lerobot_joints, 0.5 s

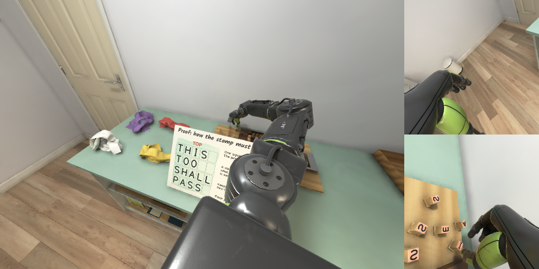R joints 89 102 -118 62 88 -26 -7, 233 -830 75, -17 -27 -95, 85 -52 -1, 10, tips 15 29 124, 15 65 125, 7 43 74, -10 40 66, -22 39 59. L joints 91 52 -57 100 70 -97 40, 525 267 374, 0 0 -100, -100 0 0, 96, tips 15 12 123, 21 -106 124, 4 -106 125, -13 -107 122, -28 -104 102. Torso joints 454. Base. Head -60 40. Camera 64 -76 613, 38 -66 -65, -87 -50 0
{"right_j1.pos": 89.4, "right_j2.pos": 102.3, "right_j3.pos": -117.7, "right_j4.pos": 61.6, "right_j5.pos": 88.2, "right_j6.pos": -26.2, "right_j7.pos": -6.7, "right_grip.pos": 11, "right_thumb_x.pos": 14.8, "right_thumb_y.pos": 28.9, "right_thumb_z.pos": 124.2, "right_index_x.pos": 15.4, "right_index_y.pos": 64.6, "right_index_z.pos": 125.1, "right_middle_x.pos": 6.7, "right_middle_y.pos": 43.4, "right_middle_z.pos": 73.9, "right_ring_x.pos": -10.1, "right_ring_y.pos": 40.3, "right_ring_z.pos": 66.3, "right_little_x.pos": -21.7, "right_little_y.pos": 39.1, "right_little_z.pos": 59.4, "left_j1.pos": 91.1, "left_j2.pos": 52.0, "left_j3.pos": -57.0, "left_j4.pos": 99.8, "left_j5.pos": 69.7, "left_j6.pos": -96.5, "left_j7.pos": 40.4, "left_grip.pos": 100, "left_thumb_x.pos": 15.1, "left_thumb_y.pos": 12.0, "left_thumb_z.pos": 123.1, "left_index_x.pos": 21.1, "left_index_y.pos": -105.7, "left_index_z.pos": 124.2, "left_middle_x.pos": 4.0, "left_middle_y.pos": -106.2, "left_middle_z.pos": 125.3, "left_ring_x.pos": -12.5, "left_ring_y.pos": -106.9, "left_ring_z.pos": 121.5, "left_little_x.pos": -28.1, "left_little_y.pos": -104.4, "left_little_z.pos": 102.2, "t1.pos": 454.2, "forward.pos": 0.0, "left.pos": 0.0, "turn_left.pos": 0.0, "pan.pos": -60.3, "tilt.pos": 40.2}

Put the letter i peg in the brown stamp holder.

{"right_j1.pos": 89.4, "right_j2.pos": 101.7, "right_j3.pos": -119.6, "right_j4.pos": 60.8, "right_j5.pos": 90.0, "right_j6.pos": -24.7, "right_j7.pos": -7.2, "right_grip.pos": 11, "right_thumb_x.pos": 14.9, "right_thumb_y.pos": 28.7, "right_thumb_z.pos": 124.2, "right_index_x.pos": 14.7, "right_index_y.pos": 63.9, "right_index_z.pos": 125.0, "right_middle_x.pos": 6.7, "right_middle_y.pos": 43.5, "right_middle_z.pos": 74.0, "right_ring_x.pos": -10.1, "right_ring_y.pos": 40.4, "right_ring_z.pos": 66.3, "right_little_x.pos": -21.3, "right_little_y.pos": 38.4, "right_little_z.pos": 58.9, "left_j1.pos": 91.1, "left_j2.pos": 52.0, "left_j3.pos": -57.0, "left_j4.pos": 99.8, "left_j5.pos": 69.7, "left_j6.pos": -96.5, "left_j7.pos": 40.4, "left_grip.pos": 100, "left_thumb_x.pos": 15.1, "left_thumb_y.pos": 12.0, "left_thumb_z.pos": 123.1, "left_index_x.pos": 21.1, "left_index_y.pos": -105.7, "left_index_z.pos": 124.2, "left_middle_x.pos": 4.0, "left_middle_y.pos": -106.2, "left_middle_z.pos": 125.3, "left_ring_x.pos": -12.5, "left_ring_y.pos": -106.9, "left_ring_z.pos": 121.5, "left_little_x.pos": -28.1, "left_little_y.pos": -104.4, "left_little_z.pos": 102.2, "t1.pos": 454.2, "forward.pos": 0.1, "left.pos": 0.0, "turn_left.pos": 0.0, "pan.pos": -60.1, "tilt.pos": 40.1}
